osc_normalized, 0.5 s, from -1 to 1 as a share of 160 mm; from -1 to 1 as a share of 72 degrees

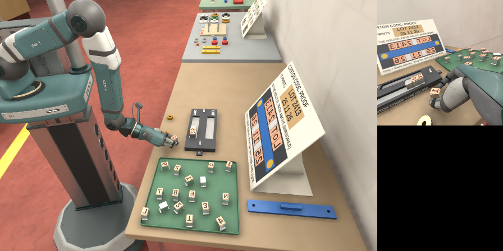R 175 494 23, -35 70 -63, 89 45 0, 17, tips 16 25 124, 15 69 125, 6 44 73. Base. Camera 885 461 671, -77 11 -63, 18 98 -5

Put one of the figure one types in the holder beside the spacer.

[-0.003, 0.007, 0.133, -0.093, -0.212, 0.139, 0.59, -0.006, -0.014, 0.000, 0.001, 0.012, 0.000, 0.000, -0.001, 0.007, 0.000, 0.000, 0.000]
